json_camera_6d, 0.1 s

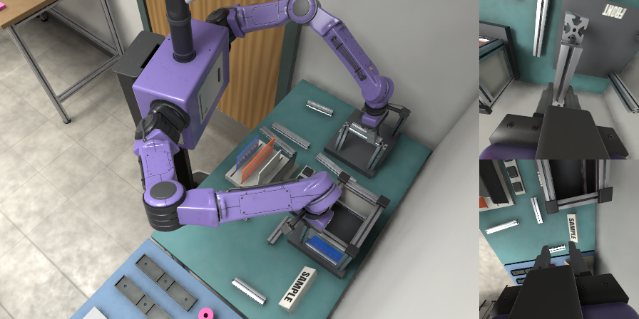R 175 182 1002, -1 53 84, 78 53 -33, 38. L 462 -78 1293, 20 66 72, 63 -65 43, 24. Base. Camera 1239, 1 -54 -84
{"right": {"position": [0.175, 0.182, 1.002], "rotation": [0.623, -0.659, 0.421, 0.782, 0.529, -0.330], "gripper": 0.038}, "left": {"position": [0.462, -0.078, 1.293], "rotation": [-0.753, -0.362, 0.549, 0.625, -0.653, 0.427], "gripper": 0.024}, "base": [0.000, 0.000, 0.000]}

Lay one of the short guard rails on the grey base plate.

{"right": {"position": [0.174, 0.182, 1.002], "rotation": [0.623, -0.659, 0.421, 0.782, 0.529, -0.330], "gripper": 0.038}, "left": {"position": [0.463, -0.074, 1.298], "rotation": [-0.753, -0.363, 0.548, 0.625, -0.654, 0.427], "gripper": 0.000}, "base": [0.000, 0.000, 0.000]}
